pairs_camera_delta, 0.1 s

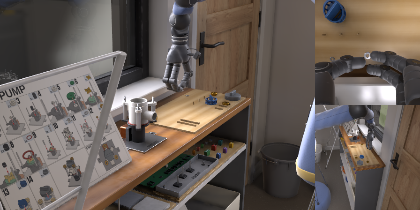R 81 -58 1767, 0 95 32, -60 26 -76, 4, tips 0 -15 159, 15 15 161, -15 9 159. Camera 1427, 0 -95 -32

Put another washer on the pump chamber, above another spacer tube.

position x=-30 y=+0 z=-53 rotation rx=-0.6 ry=+1.9 rz=+0.6 grip=-4 thumb thumb_x=+0 thumb_y=+2 thumb_z=-1 index index_x=+0 index_y=-4 index_z=-2 middle middle_x=+0 middle_y=+0 middle_z=+0
